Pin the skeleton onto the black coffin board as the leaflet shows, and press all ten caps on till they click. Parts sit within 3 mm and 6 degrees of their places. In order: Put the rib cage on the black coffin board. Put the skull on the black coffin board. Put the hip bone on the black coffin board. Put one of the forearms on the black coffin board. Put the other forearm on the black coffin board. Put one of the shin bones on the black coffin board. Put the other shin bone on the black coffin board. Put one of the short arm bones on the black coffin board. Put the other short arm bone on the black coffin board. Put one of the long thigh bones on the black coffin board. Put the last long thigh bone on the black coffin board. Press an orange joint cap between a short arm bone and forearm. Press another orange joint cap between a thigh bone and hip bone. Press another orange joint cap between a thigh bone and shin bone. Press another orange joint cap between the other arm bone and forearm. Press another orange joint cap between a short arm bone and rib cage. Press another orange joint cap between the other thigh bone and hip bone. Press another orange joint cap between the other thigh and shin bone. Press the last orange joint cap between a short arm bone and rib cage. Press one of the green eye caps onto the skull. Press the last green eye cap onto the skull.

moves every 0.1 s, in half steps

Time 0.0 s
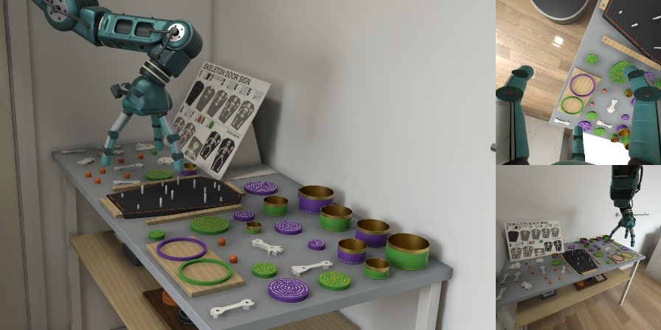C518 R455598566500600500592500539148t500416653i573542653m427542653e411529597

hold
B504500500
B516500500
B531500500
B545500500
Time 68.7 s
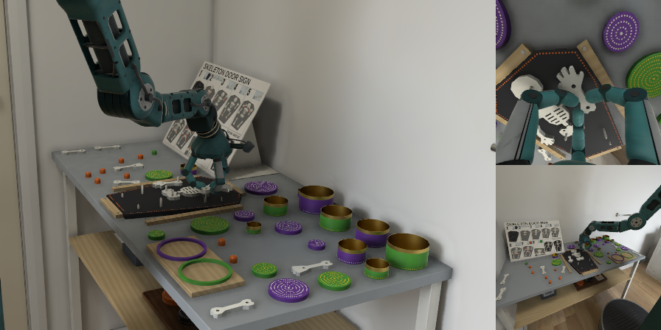C518 R483639630500600500441500419016t500491636i518510636m483510636e446565557

Ri497497498
R500500500i497496498
R500502502i496496498
R498506502i496496497
R498508502500502500500i497496498
R498510500i497496498
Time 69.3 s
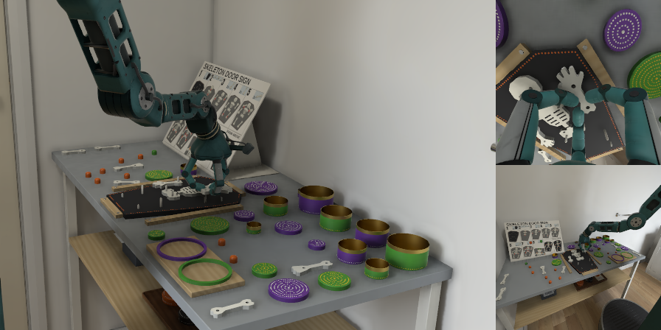C518 R482640630500600500440500420016t500491636i518510636m483510636e446565558

R500510500i497496498
R500512498i497496498
R500512500i497496498
R500512500i497496498
R500512500i497496498
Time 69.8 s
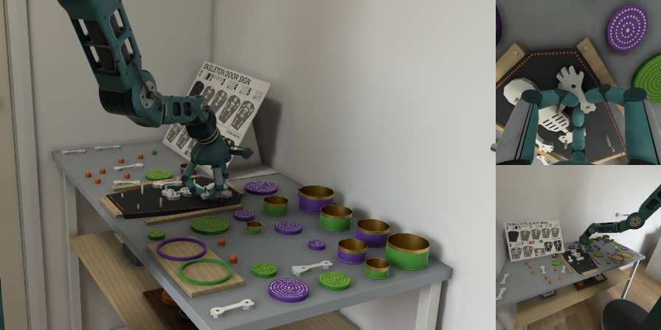C518 R482643630500600500440500420016t500491636i518510636m483510636e446564559

R500512500i497496498
R500512500i497496498
R500512500i497496498
R500510500i497496498
R500506500i497496498
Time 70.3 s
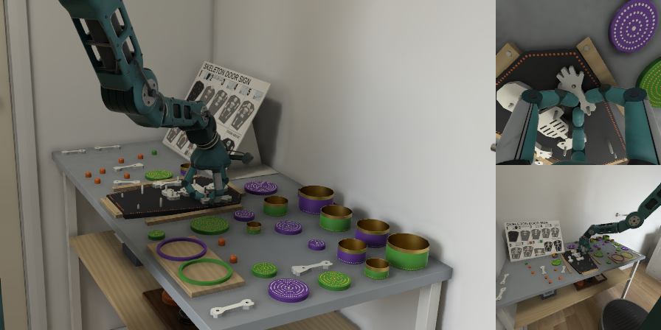C518 R482646630500600500440500420016t500491636i518510636m483510636e447563560

Ri497496498
Ri497496498
Ri497496498
Ri498497499
Ri499499500
R500498500t500499500i501500500m499500500
Rt500498500i501501500m498501500
R502496500t500497500i502501500
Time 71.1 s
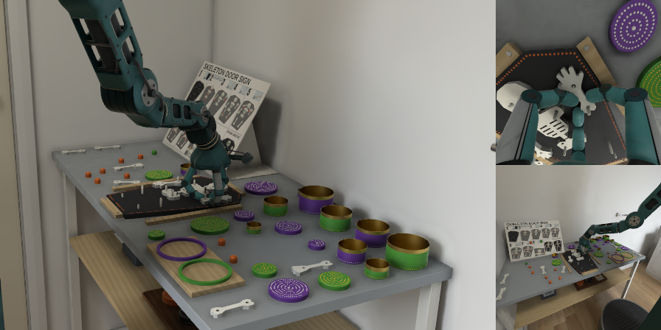C518 R482646630500600500440500420018t500491636i519511637m482510636e447563560

R502486500t500497500i502501500m497502500
R502476498t500497500i503501500
R501468494t500488501i505503500m495503501
R507466485498504500500i503502500m497502501
R523478466498512500500i501500500m499501500
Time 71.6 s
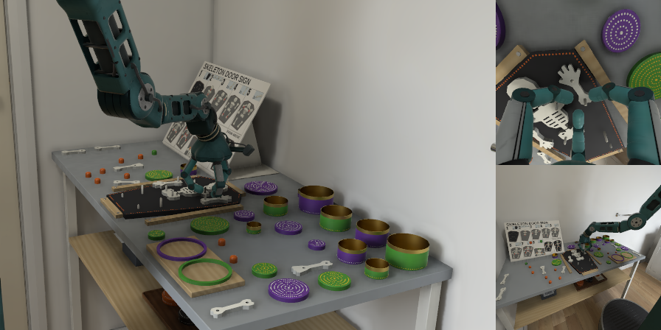C518 R483640629500600500440500420032t500480636i523513637m477513636e446565557

R537492444500518500500i498499500m501499500
R551500423500524500500t500499500m502499500
R558500410500530500500i498499500
R562500404500532500500
R563502402498532500500
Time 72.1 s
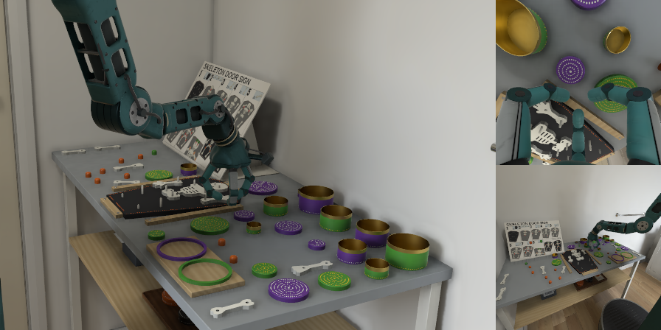C518 R496639609500600501423500436031t500476637i521512636m479512636e445570545

R564500404498532500500
R564500404498532498500
R564500404500530498500
R563500402500530498500
R563500402498532500500
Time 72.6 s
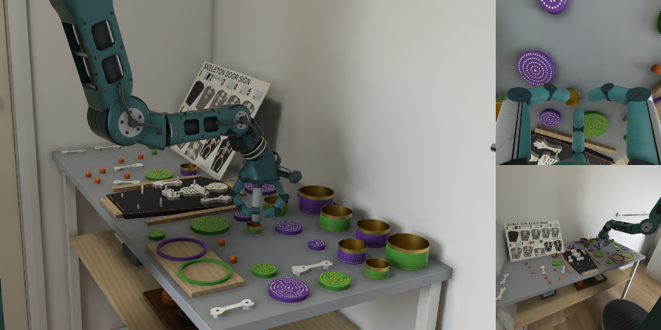C518 R513639584500600501408500460031t500476637i521512636m479512636e446571536

R564500404498532500500
R564500406498532498500
R564500404498532498500
R564500404498530500500
R560502408500530500500
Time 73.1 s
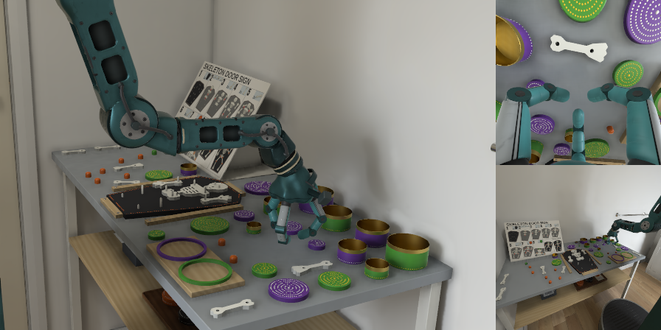C518 R530639559499600500401499488031t500476637i521512636m479512636e452570532

R553506421500526498500
R540512436498520498500
R526514459498514498500
R512514479
R503512494
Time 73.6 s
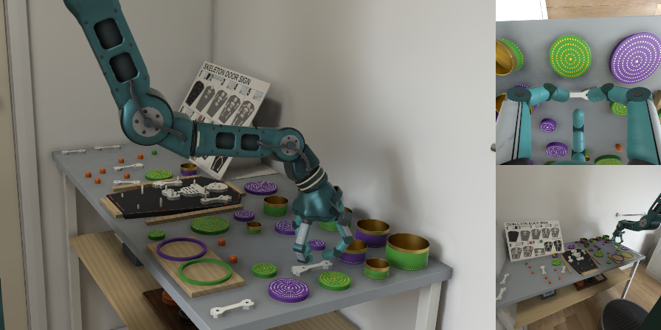C518 R539642545500600500400500504031t500476637i521512636m479512636e459568530

R500508500
R500504502500500500500
R500502500
hold
hold
R500502500
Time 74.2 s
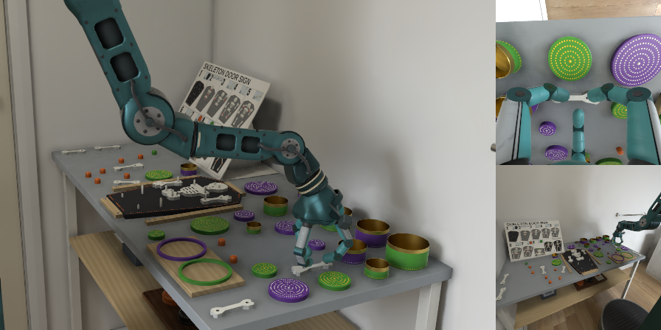C518 R539643544500600500400500504031t500476637i521512636m479512636e460568530

R502512500
R502524500
R502526500
R502524500
R500518500
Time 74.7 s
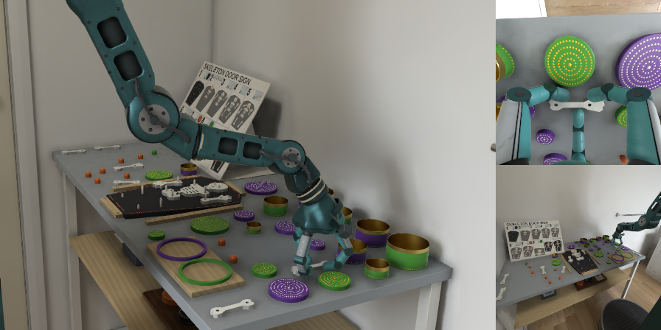C518 R540648544500600500400500504031t500476637i521512636m479512636e462567531

R500510500
R500504500
hold
hold
Rt500502500i498499500m502499500
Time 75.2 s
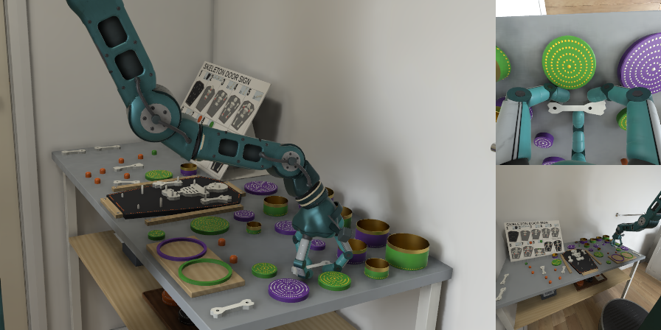C518 R540649544500600500400500504031t500477636i521512636m479512636e463567531

Rt500504500i496498500m504498500
hold
Rt500504500i496498500m504498500
Rt500503500i496498500m504498500
Rt500503500i496498500m504498500
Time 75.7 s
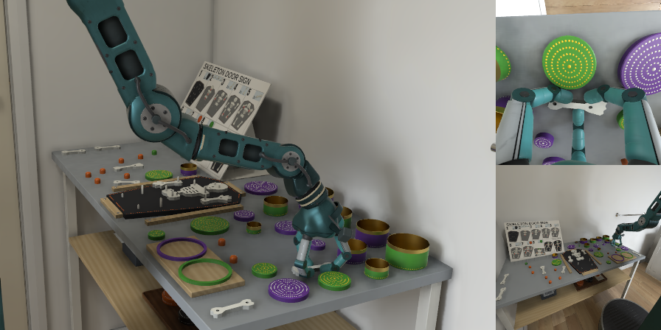C518 R540649544500600500400500504020t500482636i516509636m484509636e463567531

Rt500503500i496498500m499500500
Rt500504500i496498500
Rt500504500i496498500
Rt500504500i496498500
Rt500504500i496498500
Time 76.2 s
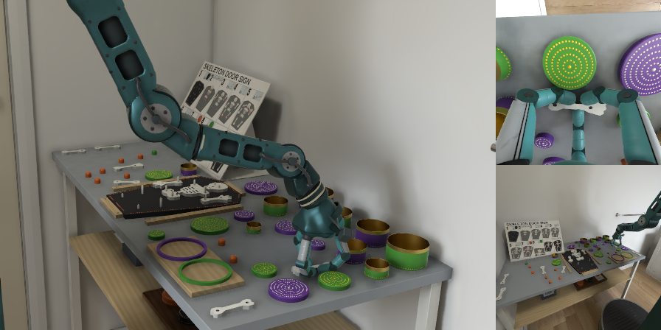C518 R540649544500600500400500504014t500487636i511506636m482510636e463567531

Rt500504500i496498500
Rt500504500i496498500
Rt500504500i496498500
Rt500504500i496498500
Rt500504500
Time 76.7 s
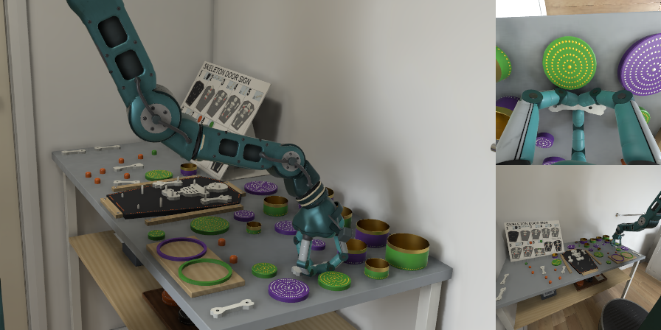C518 R540649544500600500400500504008t500491637i507504637m482511637e463567531

Rt500500499i499499499
Rt500502498i497498497m504498498
hold
Rm504497498
hold
hold
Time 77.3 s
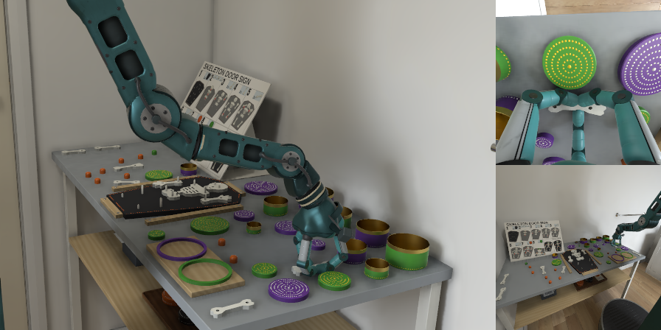C518 R540649544500600500400500504007t500492636i506504636m482510636e463567531

R498490500
R496476502
R487454511
R472444523
R449454537
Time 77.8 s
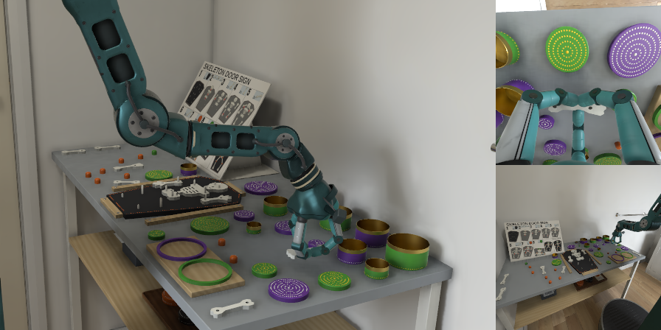C518 R536640548500600500400500504007t500492636i506504636m482510636e457569530

R430476550500502500500
R417492560500504502500
R414498566500504502500
R412500566500504502500
R412502566500504500500
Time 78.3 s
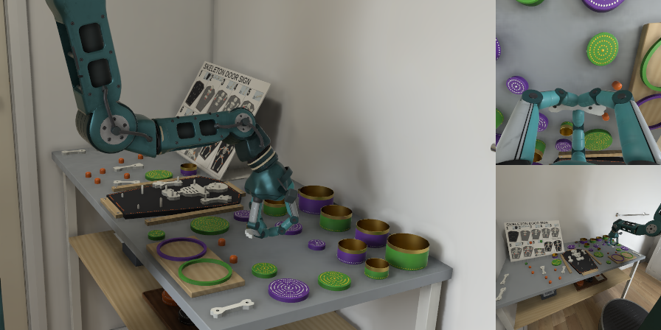C518 R514638563500600500400500507007t500492636i506504636m482510636e442573530

R412502566500504500500
R412502566500504502500
R412500566
R409500564500502502500
R412500566500504502500
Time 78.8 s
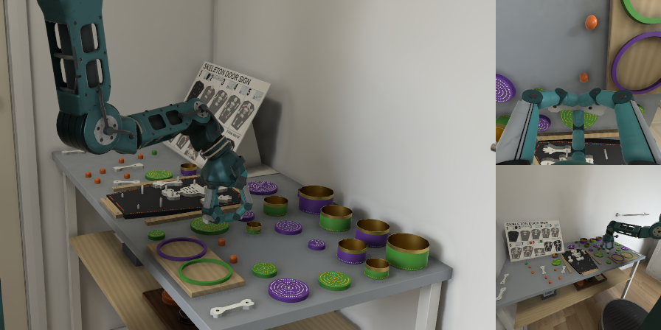C518 R490638580501600499401501510007t500492636i506504636m482510636e435573529

R412500566
R412500566500504502500
R412500566
R412502568500504502500
R412500568
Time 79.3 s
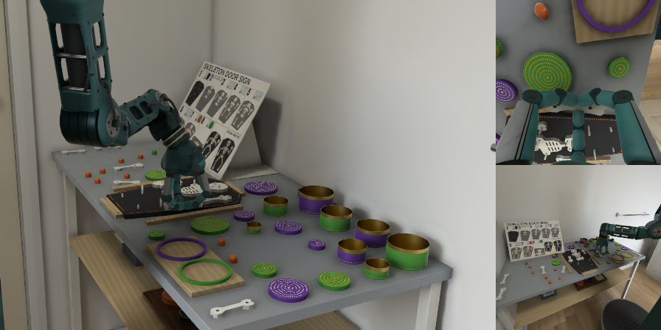C518 R467638597501600499401501514007t500492636i506504636m482510636e434573535

R412500566500504502500
R413500564
R425500557500502502500
R440500546500502502500
R463500529
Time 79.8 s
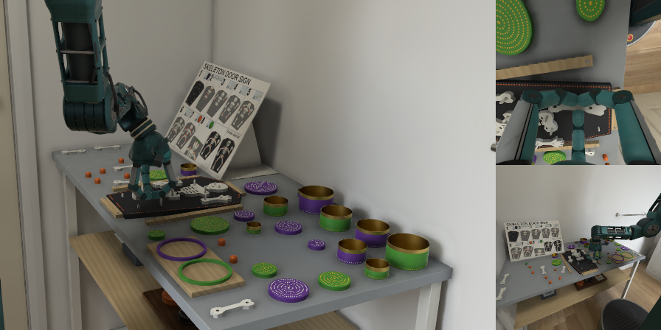C518 R447638612501600499401501516007t500492636i506504636m482510636e430570549

R481500514
R492502505
R498506502502500502500
hold
hold
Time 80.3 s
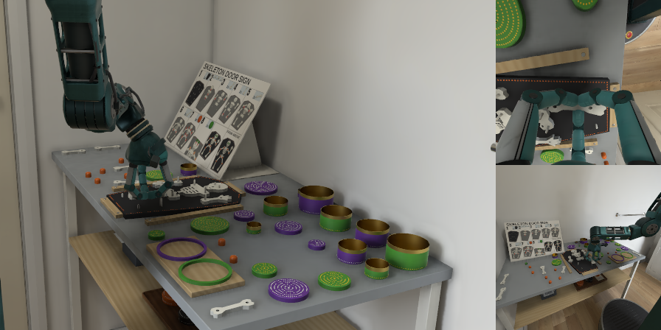C518 R446639613500600500401500516007t500492636i506504636m482510636e430569551

R500500500
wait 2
R500502500
R498504500500502500500
R498506502
R500510502
R500512500
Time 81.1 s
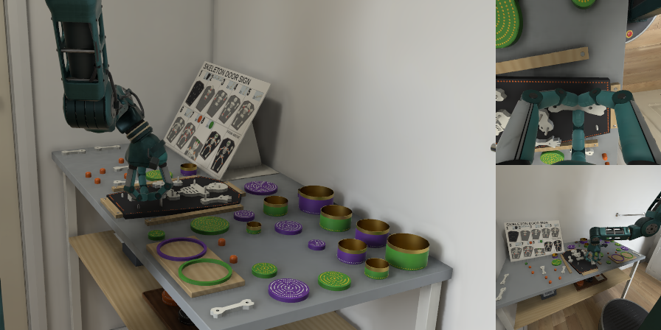C518 R446640613500600500402500517007t500492636i506504636m482510636e430569551

R500512500
R500510498
R500510500
R500512500
R500512500
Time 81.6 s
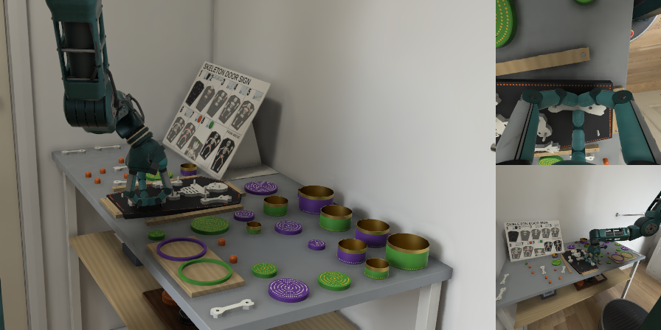C518 R446643613500600500402500517007t500492636i506504636m482510636e430569552

R500512500
R500512500
R500512500
hold
hold
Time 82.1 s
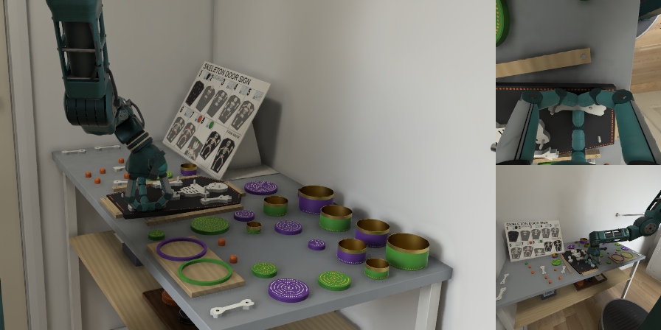C518 R446646613500600500402500517007t500492636i506504636m482510636e430568553

R500500500
hold
hold
Rt500500499i499499499
Rt500494500i505503500m501499500
R500498500t500488501i511506500m499500500
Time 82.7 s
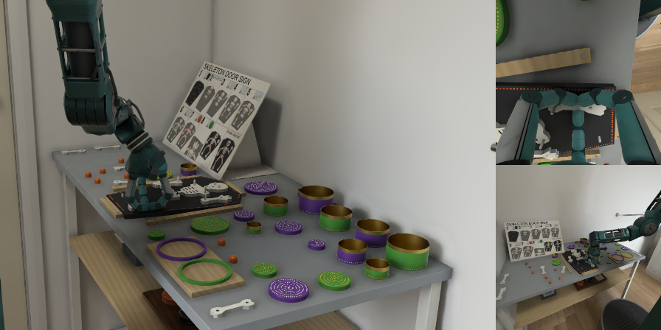C518 R446646613500600500402500517009t500490636i507504636m482510636e430568553

R500496500t500487502i512507501
R500490500t500491500i511507501m499501500
R500480498
R500458498t500500499i502501500
R500432500
